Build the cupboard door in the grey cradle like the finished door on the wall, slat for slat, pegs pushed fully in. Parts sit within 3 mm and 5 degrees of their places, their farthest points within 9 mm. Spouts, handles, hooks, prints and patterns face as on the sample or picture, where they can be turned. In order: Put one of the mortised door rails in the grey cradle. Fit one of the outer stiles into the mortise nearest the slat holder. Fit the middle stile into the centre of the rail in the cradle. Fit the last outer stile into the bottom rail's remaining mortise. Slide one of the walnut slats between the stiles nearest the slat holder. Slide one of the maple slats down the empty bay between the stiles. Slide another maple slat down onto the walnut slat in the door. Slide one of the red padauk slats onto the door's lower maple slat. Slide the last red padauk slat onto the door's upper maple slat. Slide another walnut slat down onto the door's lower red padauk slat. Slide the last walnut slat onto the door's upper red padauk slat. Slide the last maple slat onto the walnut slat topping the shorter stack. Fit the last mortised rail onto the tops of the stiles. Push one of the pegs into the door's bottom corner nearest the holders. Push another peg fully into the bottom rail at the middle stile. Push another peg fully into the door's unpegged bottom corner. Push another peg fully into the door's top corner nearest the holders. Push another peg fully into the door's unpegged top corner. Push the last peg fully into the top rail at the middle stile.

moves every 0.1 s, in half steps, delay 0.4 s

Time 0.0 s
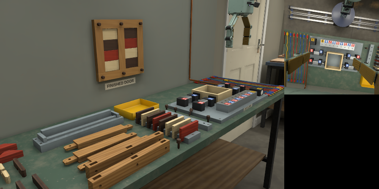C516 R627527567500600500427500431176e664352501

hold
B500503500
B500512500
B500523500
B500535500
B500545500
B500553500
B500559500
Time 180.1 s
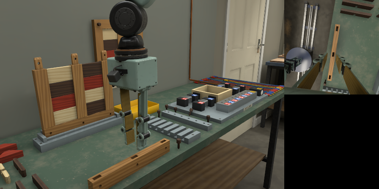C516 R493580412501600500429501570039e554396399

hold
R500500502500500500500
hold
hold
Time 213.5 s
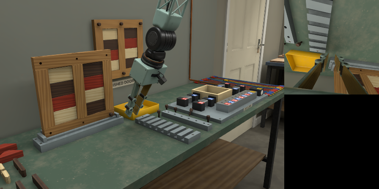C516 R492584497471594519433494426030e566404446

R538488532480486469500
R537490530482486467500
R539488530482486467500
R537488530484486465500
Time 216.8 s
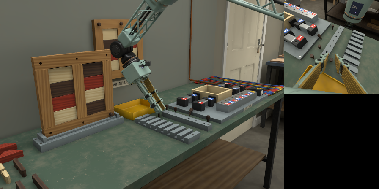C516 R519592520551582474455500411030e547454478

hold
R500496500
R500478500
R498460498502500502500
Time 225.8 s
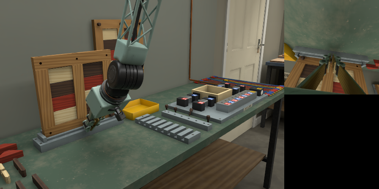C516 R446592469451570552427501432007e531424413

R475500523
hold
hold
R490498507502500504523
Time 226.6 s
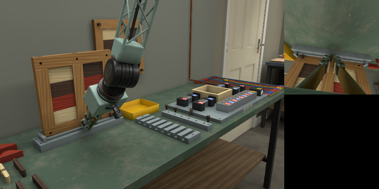C516 R444591471452570552427500432012e531424414

R587486526473488481500
R584488550467488478500
R581486558467486476500
R581486560469484474500
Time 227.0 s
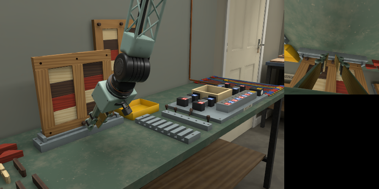C516 R456588467453575546429499429030e539415416

R581486562471484475500
R579486562473484475500
R581490562475484473500
R581488562477482471500
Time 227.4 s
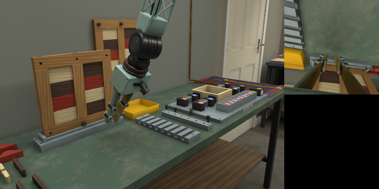C516 R473586478462589524436494423030e555406432

R577488560480482469500
R575490558484482467500
R573490556486482465500
R569490556488482465500
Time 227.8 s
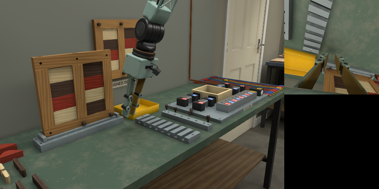C516 R492582492480598501446490416030e565405447

R567492553488482465500
R567490551490484463500
R564490549490486461500
R562490547492486462500
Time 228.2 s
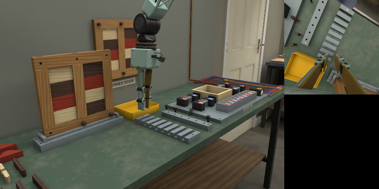C516 R506580504502599489456491411030e567410457

R562492549492486460500
R560494547494488460500
R556496545494488460500
R558500541494490458500
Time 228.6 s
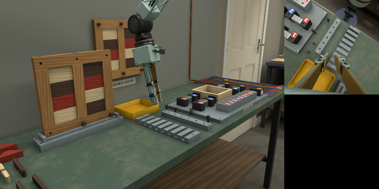C516 R520577514528595483464494407030e563420466

R554508543494492458500
R546520538494494462500
R539528528496496468500
R525532517499496478500
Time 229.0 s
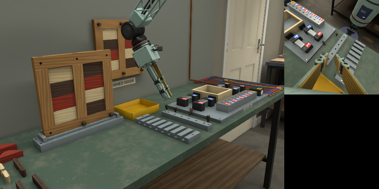C516 R532576524553583480469497405030e557434473

R512532509
R504522502
R500514500
R500506500
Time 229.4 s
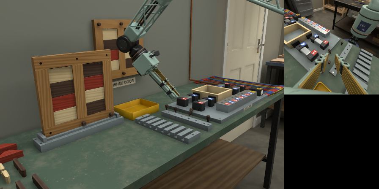C516 R538581529566572479470499405030e551451480

hold
hold
hold
R502516498
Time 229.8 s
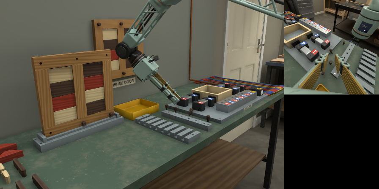C516 R539584529568571480471500404030e550453481

R502532498
R502536500
R500530500
R500520500500500500500
R498514500
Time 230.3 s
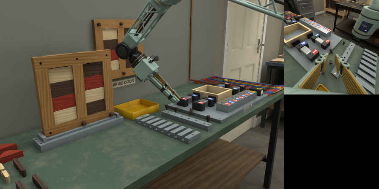C516 R539586529568571480471500404030e549455481

R500506500
R500502500
hold
hold
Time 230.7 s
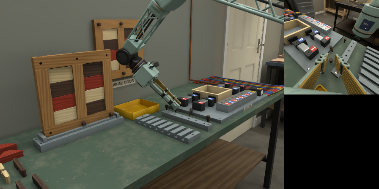C516 R539592529568570480471500404030e548459482

R500500500500500500478
hold
hold
hold
hold
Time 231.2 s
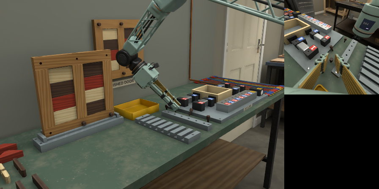C516 R539592529568570480471500404030e548459482

hold
R500488500
R500468500
R490452492500502506500
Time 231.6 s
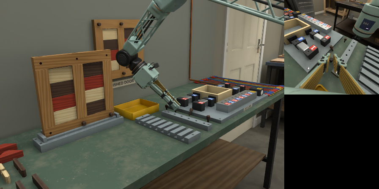C516 R539592529568570480471500404014e548459482

R473448477499504516500
R456456464501504526500
R444472453500506534500
R439490449500508538500
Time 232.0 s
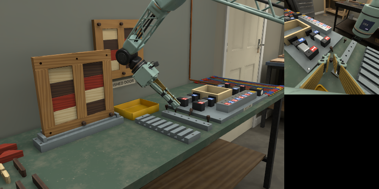C516 R538587528567571480471500404014e550454481

R437498447500510540500
R435502445500512540500
R431504444502514542500
R429506442504516540500
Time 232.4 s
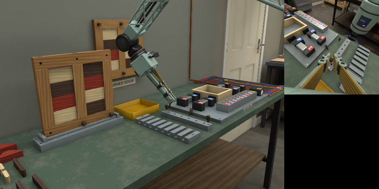C516 R529580520553582479469496405014e554438473

R427504440504516540500
R425506438504518538500
R421506436504518538500
R419506432506518536500
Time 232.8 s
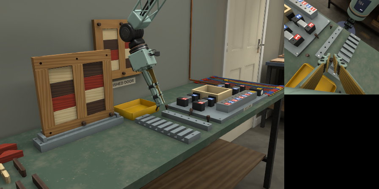C516 R515581509528593478464489407014e559425466

R417506432510520535500
R415508430512520533500
R415508430512520531500
R415508430515518529500
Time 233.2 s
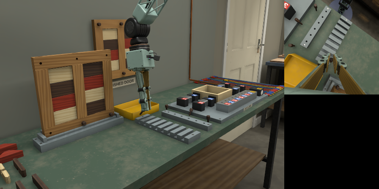C516 R499583495502598481457483411014e561415457

R415508430517518527500
R415508430519516525500
R415506430521516521500
R415506430523516519500
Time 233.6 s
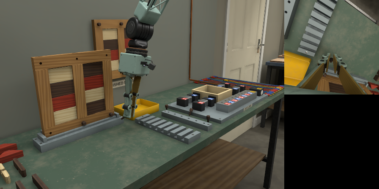C516 R481584480479597491449482416014e558409444

R415508430525516519500
R413508430527514517500
R405504429529514518500
R413510432529516516500
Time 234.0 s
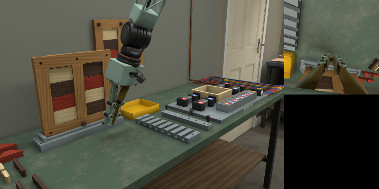C516 R464586466464593508442485420014e550408428

R405508437531516518500
R413510447529514516500
R424512462525512513500
R441512479517508511500
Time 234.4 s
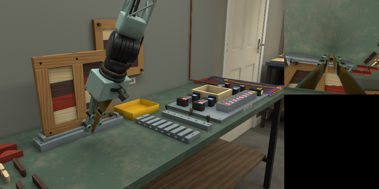C516 R443588450455584532434493425014e537414408

R458512494510504508500
R474508505506502504500
R486506507502500502500
R492504506
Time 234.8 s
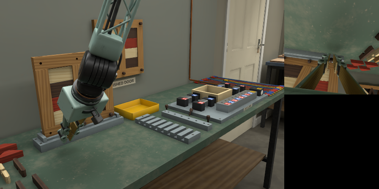C516 R429590442453574548428500431014e526426393

hold
hold
hold
hold
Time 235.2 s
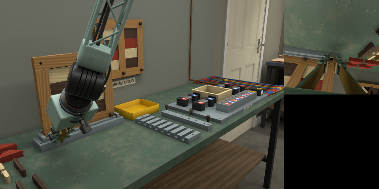C516 R424591442452571552426500432014e523429392

hold
R498498506
R493498510500498500500
R489498515
R485500515
R485500511
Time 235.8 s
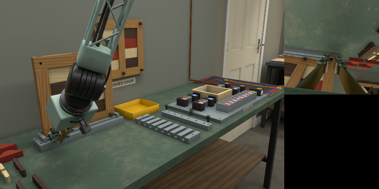C516 R424591442452571552427500432014e523429393

R490500503
R494496504
R496496506
R500496506
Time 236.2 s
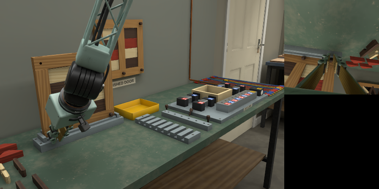C516 R421591445452571551427500432014e523430395

R500500508
R498504506
R494506504
R492504506
